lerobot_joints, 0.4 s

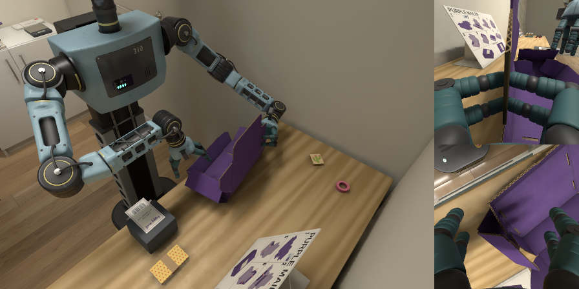R joints 59 29 -84 118 57 -79 22, 352 20 126, 9 27 -96, 40 87 28, 109, tips 19 -63 132, 19 62 131, -19 62 131, -19 -63 131. L joints 9 41 -13 62 138 -82 -20, 471 268 128, 31 -95 0, -95 -31 0, 0, tips 19 7 106, 19 -6 107, -19 -7 108, -19 6 108. Torso joints 768. Base. Camera 864 -390 865, -49 52 -70, 73 68 0
{"right_j1.pos": 59.0, "right_j2.pos": 28.7, "right_j3.pos": -84.0, "right_j4.pos": 118.5, "right_j5.pos": 56.9, "right_j6.pos": -78.7, "right_j7.pos": 21.6, "right_grip.pos": 98, "right_thumb_x.pos": 18.6, "right_thumb_y.pos": -62.9, "right_thumb_z.pos": 131.6, "right_index_x.pos": 18.6, "right_index_y.pos": 62.4, "right_index_z.pos": 131.0, "right_middle_x.pos": -18.6, "right_middle_y.pos": 62.5, "right_middle_z.pos": 131.2, "right_ring_x.pos": -18.6, "right_ring_y.pos": -62.6, "right_ring_z.pos": 131.5, "left_j1.pos": 8.9, "left_j2.pos": 41.1, "left_j3.pos": -13.1, "left_j4.pos": 62.5, "left_j5.pos": 138.1, "left_j6.pos": -81.9, "left_j7.pos": -20.5, "left_grip.pos": 0, "left_thumb_x.pos": 18.6, "left_thumb_y.pos": 7.2, "left_thumb_z.pos": 106.4, "left_index_x.pos": 18.6, "left_index_y.pos": -5.7, "left_index_z.pos": 107.2, "left_middle_x.pos": -18.6, "left_middle_y.pos": -7.1, "left_middle_z.pos": 107.8, "left_ring_x.pos": -18.6, "left_ring_y.pos": 5.9, "left_ring_z.pos": 107.5, "t1.pos": 767.6, "forward.pos": 0.0, "left.pos": 0.0, "turn_left.pos": 0.0}

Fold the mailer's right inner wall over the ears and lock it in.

{"right_j1.pos": 53.4, "right_j2.pos": 46.6, "right_j3.pos": -81.5, "right_j4.pos": 117.9, "right_j5.pos": 74.5, "right_j6.pos": -54.0, "right_j7.pos": -25.1, "right_grip.pos": 90, "right_thumb_x.pos": 18.6, "right_thumb_y.pos": -59.1, "right_thumb_z.pos": 132.1, "right_index_x.pos": 18.6, "right_index_y.pos": 55.1, "right_index_z.pos": 132.1, "right_middle_x.pos": -18.6, "right_middle_y.pos": 55.7, "right_middle_z.pos": 132.3, "right_ring_x.pos": -18.6, "right_ring_y.pos": -57.1, "right_ring_z.pos": 132.6, "left_j1.pos": 8.8, "left_j2.pos": 41.5, "left_j3.pos": -13.2, "left_j4.pos": 62.8, "left_j5.pos": 137.4, "left_j6.pos": -81.4, "left_j7.pos": -20.6, "left_grip.pos": 0, "left_thumb_x.pos": 18.6, "left_thumb_y.pos": -0.7, "left_thumb_z.pos": 99.4, "left_index_x.pos": 18.6, "left_index_y.pos": 5.9, "left_index_z.pos": 97.6, "left_middle_x.pos": -18.6, "left_middle_y.pos": 2.4, "left_middle_z.pos": 102.0, "left_ring_x.pos": -18.6, "left_ring_y.pos": -8.1, "left_ring_z.pos": 92.5, "t1.pos": 767.5, "forward.pos": 0.0, "left.pos": 0.0, "turn_left.pos": 0.0}
